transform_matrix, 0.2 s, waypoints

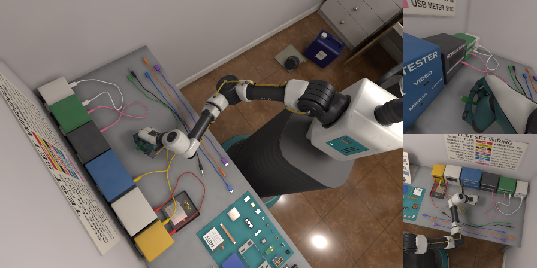R 397 -626 50, 40 -13 -91, -29 -96 0, 2, tips 19 34 106, 19 57 108, 6 45 62, -10 44 55, -22 42 51. Base. Camera 591 -435 1118, -35 0 -94, -51 84 18
matrix: 0.867 -0.294 0.403 0.397 -0.266 -0.956 -0.125 -0.626 0.422 0.001 -0.907 0.050; gripper: 0.002; thumb: 0.019 0.034 0.106; index: 0.019 0.057 0.108; middle: 0.006 0.045 0.062; ring: -0.010 0.044 0.055; little: -0.022 0.042 0.051
base: 0.000 0.000 0.000

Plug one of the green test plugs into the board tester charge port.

matrix: 0.864 -0.301 0.403 0.412 -0.273 -0.954 -0.126 -0.634 0.423 -0.001 -0.906 0.046; gripper: 0.001; thumb: 0.019 0.041 0.102; index: 0.020 0.049 0.103; middle: 0.006 0.044 0.063; little: -0.021 0.041 0.051
base: 0.000 0.000 -0.001
